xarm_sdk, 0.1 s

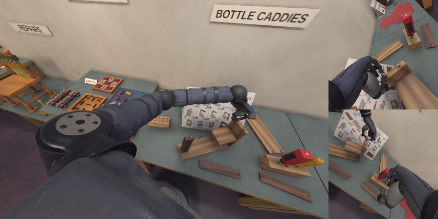R 468 -361 314, 0 1 -100, 88 48 1, 7, tips 18 31 106, 18 63 108, 7 44 74, -10 40 66, -21 39 59. L 637 -45 215, 0 0 -100, -74 67 0, 6, tips 17 -32 106, 18 -62 108, 7 -44 69, -10 -41 62, -22 -40 55. Base. Head 40 51. Camera 109 49 726, 48 41 -77, 64 -77 0
right.set_servo_cartesian([468.2, -361.3, 314.3, 179.7, -0.3, 118.6])
right.set_gripper_position(63)
right.move_thumb(17.6, 31.3, 106.4)
right.move_index(17.9, 63.0, 107.6)
right.move_middle(6.5, 43.8, 74.2)
right.move_ring(-9.8, 40.0, 66.2)
right.move_little(-21.5, 39.2, 59.3)
left.set_servo_cartesian([636.9, -45.4, 214.7, 179.9, 0.0, -132.4])
left.set_gripper_position(54)
left.move_thumb(17.2, -32.2, 106.4)
left.move_index(18.2, -62.3, 107.7)
left.move_middle(6.6, -44.4, 69.5)
left.move_ring(-9.8, -41.0, 61.5)
left.move_little(-21.9, -39.9, 55.0)
base.move(0.0, 0.0, 0.0)
head.move(40.1, 50.8)

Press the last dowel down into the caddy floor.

right.set_servo_cartesian([468.1, -361.0, 314.3, 179.7, -0.3, 118.6])
right.move_thumb(17.7, 31.2, 106.4)
right.move_index(17.9, 62.0, 107.5)
right.move_middle(5.7, 43.8, 73.8)
right.move_ring(-9.8, 40.0, 65.9)
right.move_little(-21.1, 39.2, 59.1)
left.set_servo_cartesian([638.3, -47.1, 228.6, 179.9, 0.0, -132.4])
left.set_gripper_position(57)
left.move_thumb(17.3, -31.9, 106.6)
left.move_middle(6.6, -43.4, 73.5)
left.move_ring(-9.8, -40.5, 63.0)
left.move_little(-21.5, -39.8, 56.5)
head.move(39.9, 50.8)
